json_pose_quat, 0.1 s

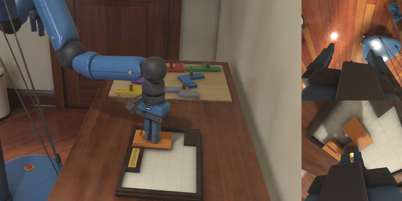R 250 -652 793, 0 1 -100, 31 -95 -1, 15. L 325 486 844, 0 0 -100, 0 -100 0, 94. Base. Camera -372 -1491 1424, 53 73 -44, 81 -58 2
{"right": {"position": [0.250, -0.652, 0.793], "rotation": [0.003, -0.987, -0.158, 0.001], "gripper": 0.015}, "left": {"position": [0.325, 0.486, 0.844], "rotation": [0.000, -1.000, 0.000, 0.000], "gripper": 0.094}, "base": [0.000, 0.000, 0.000]}

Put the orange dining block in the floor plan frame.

{"right": {"position": [0.248, -0.652, 0.788], "gripper": 0.000}, "left": {"position": [0.325, 0.486, 0.843]}}
